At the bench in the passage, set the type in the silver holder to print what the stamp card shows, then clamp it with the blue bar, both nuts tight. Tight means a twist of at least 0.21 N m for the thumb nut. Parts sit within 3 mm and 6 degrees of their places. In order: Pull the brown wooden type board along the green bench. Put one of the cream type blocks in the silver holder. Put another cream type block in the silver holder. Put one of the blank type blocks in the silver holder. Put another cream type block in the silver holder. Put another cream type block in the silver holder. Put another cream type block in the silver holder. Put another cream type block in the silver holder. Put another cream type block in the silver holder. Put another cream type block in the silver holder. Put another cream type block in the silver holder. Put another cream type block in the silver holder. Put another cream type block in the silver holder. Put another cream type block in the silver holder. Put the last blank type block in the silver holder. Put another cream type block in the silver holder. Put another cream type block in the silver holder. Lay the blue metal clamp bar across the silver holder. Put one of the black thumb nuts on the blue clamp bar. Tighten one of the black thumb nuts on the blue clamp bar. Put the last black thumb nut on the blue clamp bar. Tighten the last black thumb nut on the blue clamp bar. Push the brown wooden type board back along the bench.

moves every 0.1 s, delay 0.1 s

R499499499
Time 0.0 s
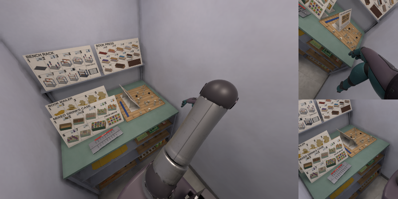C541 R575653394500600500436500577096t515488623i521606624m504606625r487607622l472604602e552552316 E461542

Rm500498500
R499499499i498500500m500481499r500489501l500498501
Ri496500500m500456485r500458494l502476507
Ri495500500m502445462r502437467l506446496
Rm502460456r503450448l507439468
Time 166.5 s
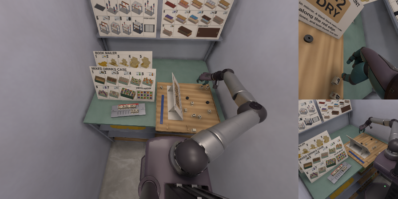C557 R615684413515596525416499554019t515523624i515571626m506543574r490540566l479539560e614610305 E503557

R523520510503507497500
R514513507502506498500
R506507504
R502503501501502499500
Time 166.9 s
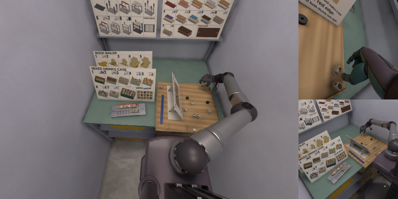C557 R624691417520594527420500560019t515523624i515571626m506543574r490540566l479539560e612617308 E503557

hold
hold
R499498499
hold
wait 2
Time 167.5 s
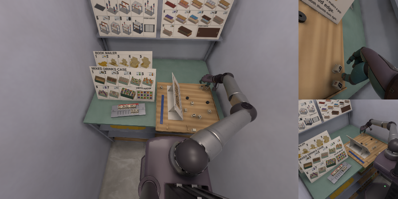C557 R624691418521594527421500561019t515523624i515571626m506543574r490540566l479539560e612618308 E503557

R497499499
hold
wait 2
R500507499500502500500
R501515499500504500500
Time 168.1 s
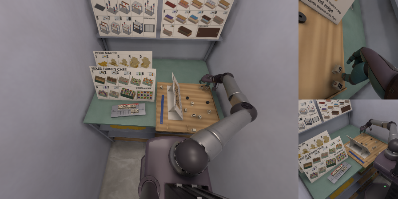C557 R624691418521594527421500561019t515523624i515571626m506543574r490540566l479539560e612617308 E503557

R501522499500504500500
R500521499
R499517499
R499512499
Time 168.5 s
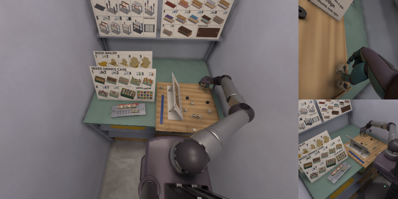C557 R625698418522594526423500564019t515523624i515571626m506543574r490540566l479539560e612621309 E503557

R499507499
R499503499500501500500
hold
hold
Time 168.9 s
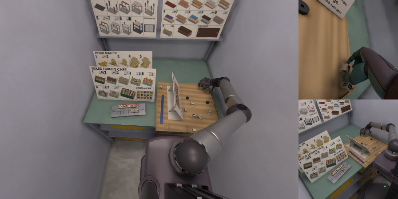C557 R625701417522594526424500565019t515523624i515571626m506543574r490540566l479539560e611623309 E503557

hold
R499499499t500505500i500494500
hold
Rt500505500i500493500
Rt500505500i500494500
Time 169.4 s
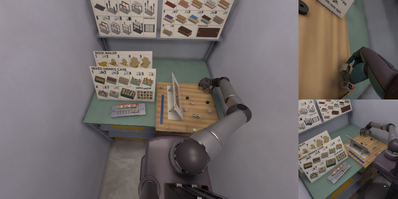C557 R625701417522594526424500565014t515527625i515567626m506543574r490540566l479539560e611623309 E503557

Rt500505500
Rt500504499i501494498m500500499
Rt501511497i502487496m500500497r500500498l500500498
Rt502516495i503483494r500500497
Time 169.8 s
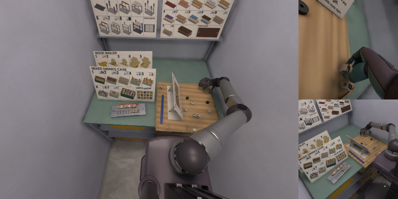C557 R625701418522594526424500565010t515528625i515563626m506543574r490540566l479539560e611623309 E503557

R499498499t502518494i503483494m500500497l501500497
R499495499t502518494i503482494m500500497r500500497
R499490499m500500497r500500497l501501497
R499483499m500500497r500500497
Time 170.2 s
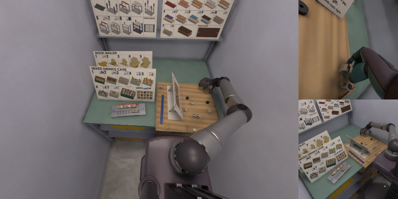C557 R625701417522594526424500565009t515529624i516563626m507543570r490540562l479539557e611623309 E503557

R499477499
R499475499m500500497r500500497l500500498
R499477499e503489497
R499485499m500500497r500501497l500500498
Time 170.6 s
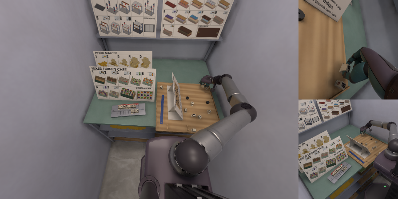C557 R625693418522594526424500565009t515530624i516563626m507544567r491540559l479540554e612618308 E503557

hold
R499497499m500501498r499501499l500501499
hold
Rm500501498r499501499l500501499
R499498499
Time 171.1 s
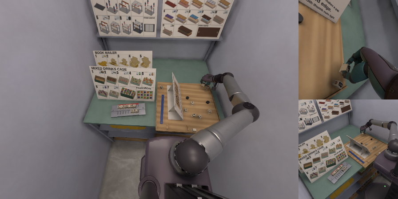C557 R625690417522594526424500565009t515530624i516563626m507545564r490541557l479541552e613616307 E503557

R497493499
R494487498500502500500r500502499l500501499
R485477496501503500500
R475469492502505501500
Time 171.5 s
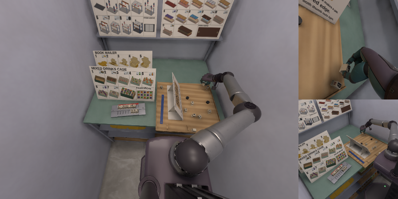C557 R624688417522594525425500566010t515530624i516563626m507545562r490543556l478542551e613614307 E503557

R460463488503506502500
R448459484503507503500
R439459482503507504500
R436460480503507504500
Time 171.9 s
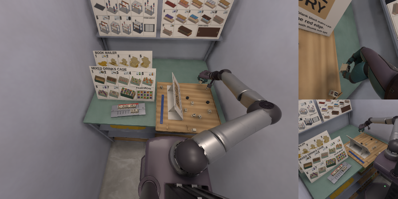C557 R610675414522594527430496571010t515530624i516563626m507545562r490543555l478542550e616600300 E503557

R434463479504507504500
R433465478504507504500
R432467477504507504500
R432468475504508503500
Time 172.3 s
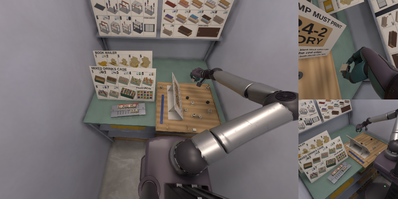C557 R587662407520593530437489577010t515530624i516563626m507545562r490543555l478542550e611577295 E503557

R432470473504509503500
R432472470504510502500
R433476466503511502500
R435480463503512501500e400443498
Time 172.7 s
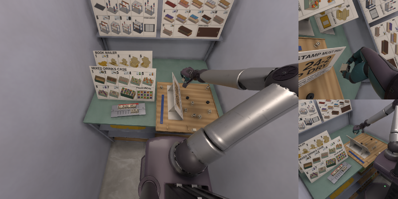C557 R563652397520593532446484583010t515530624i516563626m507545562r490543555l478542550e589551296 E503557

R439487463503513501500e410459495
R444495463502514500500e422473494
R446505464501513499500e433484497
R445512465500512498500e441492502
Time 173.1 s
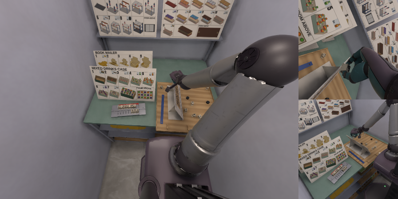C557 R542648384524592531460480589010t515530624i516563626m507545562r490543555l478542550e558534295 E503557

R441517467499511498500e448499508
R437520468499510499500
R434523469498509499500
R432524471498508499500
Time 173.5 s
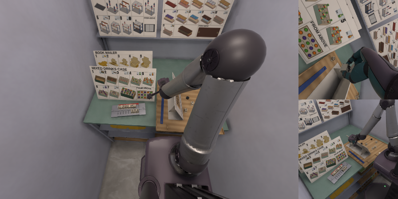C557 R522654373529591528471481594010t515530624i516563626m507545562r490543555l478542550e539533297 E503557

R432525473498507499500
R431526474499507500500
R432527476499506500500
R432528477499506500500
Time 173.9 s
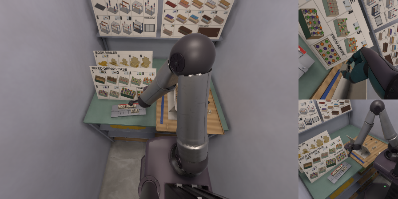C557 R498663364532592523480482596010t515530624i516563626m507545562r490543555l478542550e524538305 E503557

R433529478498505500500
R434531479498505500500e453538521
R438532481499505501500
R446533483499504501500
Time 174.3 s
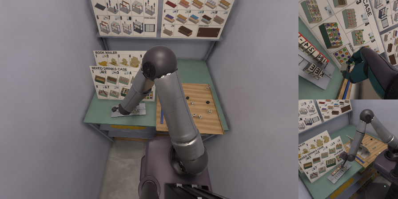C557 R474674356534592519486485598010t515530624i516563626m507545562r490543555l478542550e507550313 E503557

R457532487500504501500
R469530490500503501500
R480526493500503501500
R490519496
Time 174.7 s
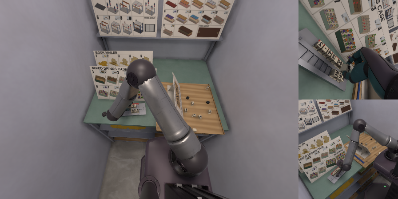C557 R459685352535592517491485598010t515530624i516563626m507545562r490543555l478542550e493563317 E503557

R496512498
R499506499500500500500
hold
hold
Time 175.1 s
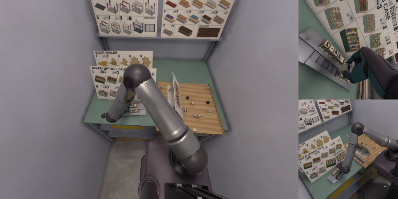C557 R457690351535592517492485599010t515530624i516563626m507545562r490543555l478542550e489569318 E503557

R501499499
hold
hold
hold
R503499499
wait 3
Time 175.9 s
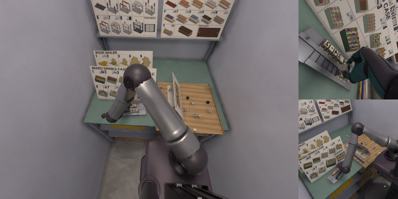C557 R458690351535592517492485599010t515530624i516563626m507545562r490543555l478542550e489569318 E503557

R501507498501500501500
R501514497501499502500
R501517497
R501515498501499501500
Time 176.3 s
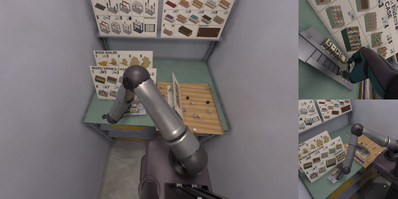C557 R458693351533593517492485598010t515530624i516563626m507545562r490543555l478542550e488570318 E503557

R501511499
R501508499
R501505499
R502504499
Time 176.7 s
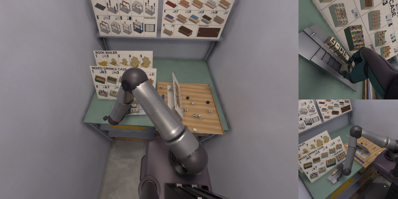C557 R458697351533593518491484598010t515530624i516563626m507545562r490543555l478542550e486574319 E503557

R502503497
R501502497
R501501498497500500500
R501501500494500499500
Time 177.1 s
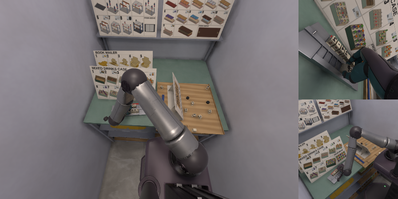C557 R458698350533593518491484598010t515530624i516563626m507545562r490543555l478542550e486575319 E503557

R501502502491500499500
R500502502490500499500t503517494i503482493
R500502502492500500500
R500501501495500500500
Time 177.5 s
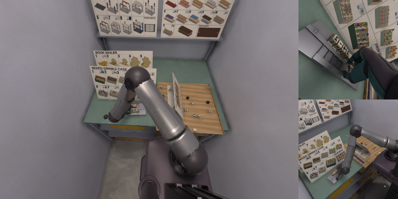C557 R458699351534594508491494599010t516530624i516563625m507545562r490543555l478542550e489575321 E503557

R501500500
R501499500499500500500
hold
hold
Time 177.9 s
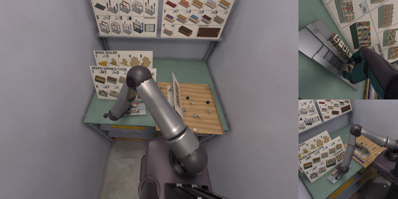C557 R458700351534594505491498600010t516529624i516563625m507545562r490543555l478542550e490575323 E503557

hold
Rt501509498i501491498
Rt500501500i500500501
Rt500498500i500502500
Rt500497500i500503499
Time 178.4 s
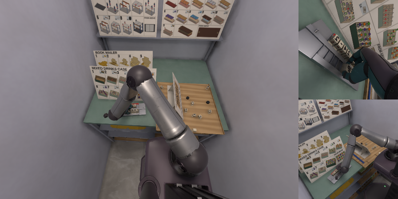C557 R458699351534594505491498600012t516528624i516564626m507545562r490543555l478542550e491574323 E503557

Ri500502499
hold
R501497499i500502500m500499503r500498502l500499502
R501491499m500499506r500499504l500499503
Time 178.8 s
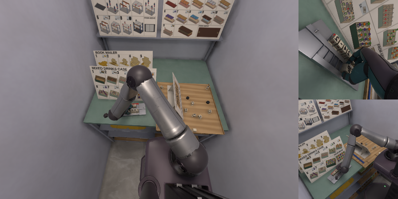C557 R458699351534594505491498600015t516526624i516566625m507545562r490543556l478542551e491574323 E503557

R501481499500502500500t499497500i499504500r500498507l501498506
R503469499500507501500m500500506l501499503
R511458499500516501500m499500506r500499503
R523450499500525502500r500500502l500500502
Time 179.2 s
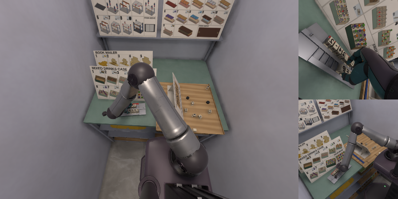C557 R458692351534594504496498600019t515524624i515570625m507544570r490541562l478540556e493571322 E503557

R537448498500532503500r500500502
R549448497500535504500m500500502r500500502
R558452496501535504500r500500502l500500502
R563456495502535504500
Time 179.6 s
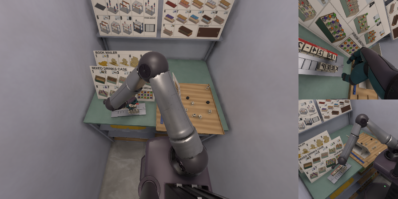C557 R471675350529595492533498594019t515523624i515571625m506543574r490541565l478540558e503558319 E503557

R566461495502534504500
R569465495502534504500l501499501
R571469494502533504500
R573472493503533504500
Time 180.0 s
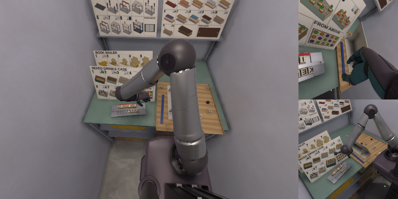C557 R493661349519597485568499574019t515523624i515571625m506543574r490541566l479539559e518545313 E503557

R575477493504533503500
R576481493504534503500e530480472
R576486493504534502500
R576490493504534502500
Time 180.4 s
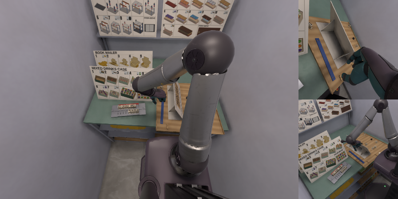C557 R518654347507598484591500541019t515523624i515571625m506543574r490541566l479539560e532536304 E503557

R576495492505534502500
R576500492505535501500
R575505492505535500500
R573510492504535500500
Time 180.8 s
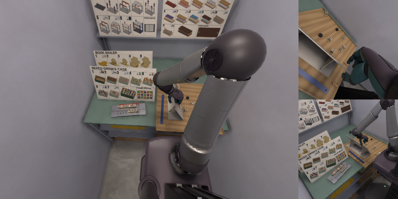C557 R544653345499599488600501500019t515523624i515571625m506543574r490541566l479539560e540533297 E503557

R572515492504535499500
R570520492504536498500
R568526492504536498500
R565531493503537497500
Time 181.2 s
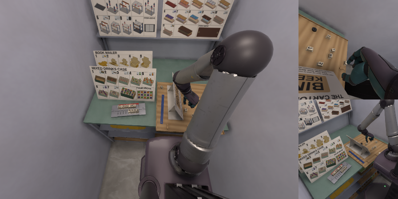C557 R569658343496600494591501458019t515523624i515571625m506543574r490541566l479539560e547535301 E503557

R562536493503536497500
R557541493502536497500e530534538
R550543494502533497500
R542544495501530497500
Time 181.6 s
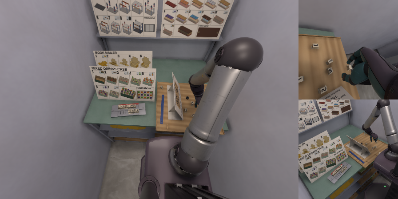C557 R590672342498600499564501423019t515523624i515571625m506543574r490541566l479539560e557545313 E503557

R532541496501524498500e536538523
R522537496500519499500e537534514
R512529497500513499500e532527507
R505520498500508499500e522519504
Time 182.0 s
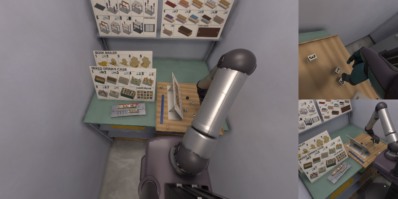C557 R601686340499600499539500408019t515523624i515571625m506543574r490541566l479539560e569558322 E503557

R502512499501504500500e513511502
R500505499501502500500e507505500
Re503502500
hold
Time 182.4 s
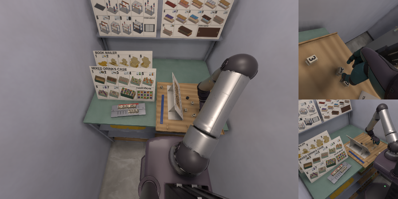C557 R602690340500600500533500406019t515523624i515571625m506543574r490541566l479539560e575563323 E503557

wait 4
R499500499
hold
hold
R499508500
R499516501500499500500
R500522501
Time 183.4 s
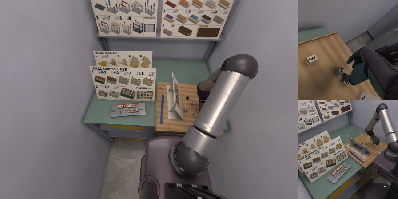C557 R601691341500600500533500406019t515523624i515571625m506543574r490541566l479539560e576563324 E503557

R500522500500499500500
R500518499
R499513499
R500507499
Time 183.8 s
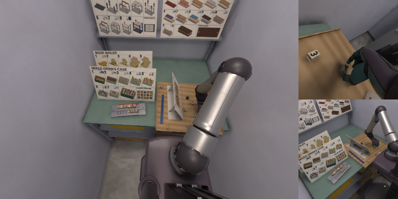C557 R601699341500600500534500406019t515523624i515571625m506543574r490541566l479539560e577569327 E503557

R500503499
hold
hold
Rt500510500i500489500
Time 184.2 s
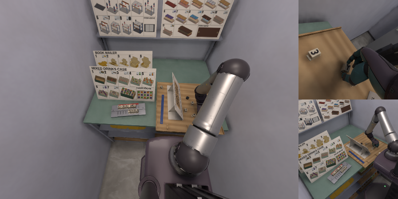C557 R601701341500600500534500406019t515523624i515571625m506543574r490541566l479539560e577571328 E503557

Rt500503500i500496500
Rt500502500i500497500
Rt500501499i500497499
Rt501509498i501489497m500500498r500500498l500500498
Rt501516496i502483495m500500497r500500497
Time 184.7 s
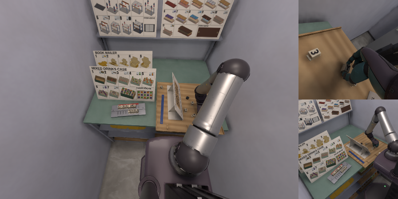C557 R601701341500600500534500406012t515527624i515566625m506543574r490541566l479539560e577571328 E503557

R500498499t502518495i503483494m500500497l501500497
R500494499i503484495m500500497r500500497
R499487499m500500497r500500497l501501497
R499480499m500500497
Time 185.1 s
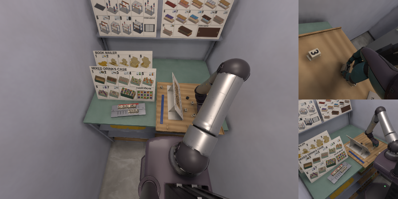C557 R601700341500600500535500406009t515529624i516563625m506543571r490541563l479539557e577570327 E503557

R499476499i502483494m500500497r500500497l500500498
R500476499m500500497l500500498
R500482499
R500489499m500500497r500501498l500501498
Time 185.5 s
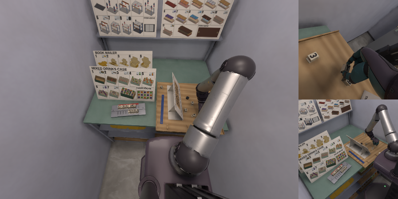C557 R601693341500600500535500406009t515529624i515563625m506544567r490540559l479540554e576565324 E503557

hold
hold
Rm500501498r499501498l500501499
hold
R498499499500498500500
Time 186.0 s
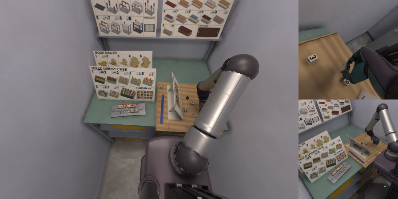C557 R601690341500600500534500406009t515529624i515563625m506544563r490542557l478541551e576563323 E503557

R495496497500495500500
R486490493500491500500e485487497
R474482488500488499500
R460475483500485499500
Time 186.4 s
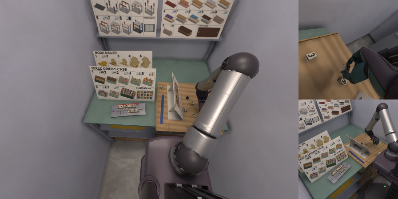C557 R598688340500600500541500409010t515529624i515563625m506545563r490542556l478541551e574561322 E503557

R447469479500483499500
R438466476500481499500
R434465475500480499500
R432466476500479499500
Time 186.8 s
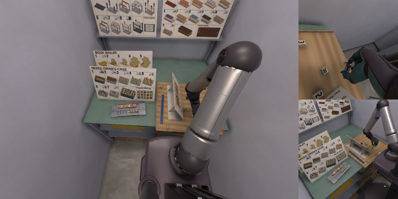C557 R580677333501600500559499419010t515529624i515563625m506545563r490542556l478541551e562549316 E503557

R431468477500479499500
R430471479499478499500
R428474481499477500500
R426478484499475500500
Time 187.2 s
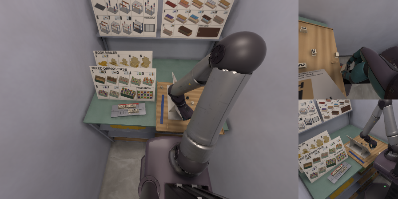C557 R556666325503600501578498438010t515529624i515563625m506545563r490542556l478541551e549538305 E503557

R425483487499472500500
R424489492499470500500
R423494497499467500500
R423500502499466500500
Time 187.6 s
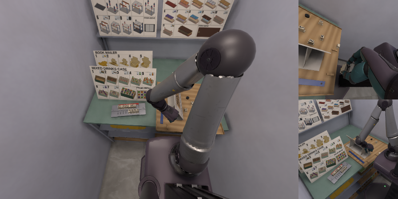C557 R530661321504600501595497468010t515529624i515563625m506545563r490542556l478541551e538534300 E503557

R424505506498464500500e460515521
R427510510498463499500
R429513514499462499500
R430516517500462499500
